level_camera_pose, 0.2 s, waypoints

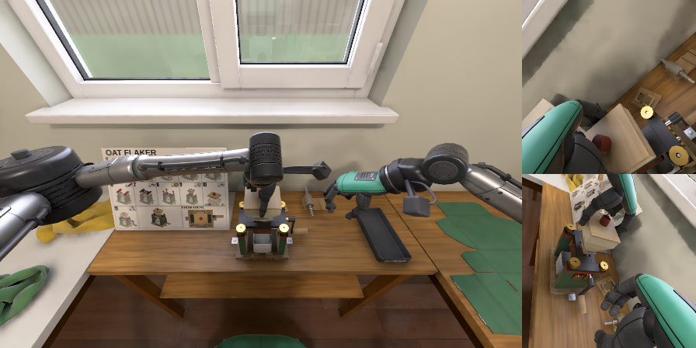R 205 367 274, 0 100 0, -79 0 61, 27, tips 15 26 124, 24 68 126, 6 68 125, -10 40 66, -21 39 60. L 3 360 306, -10 99 -7, 0 -7 -100, 71, tips 16 -4 125, 23 -90 126, 6 -90 125, -10 -40 60, -21 -40 55. Head 0 38. Camera 584, 0 66 75, 100 0 0
R551592319500600500421500561027t500500500i500500500m500500500r500500500l500500500 L501590326490599493500493400071t500500500i500500500m500500500r500500500l500500500 E500500

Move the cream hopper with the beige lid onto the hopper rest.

R551592319500600499421500562027l500499501 L504581335489599495479493403057t501479499i499511500m500513499r500499497l500499497 E495502
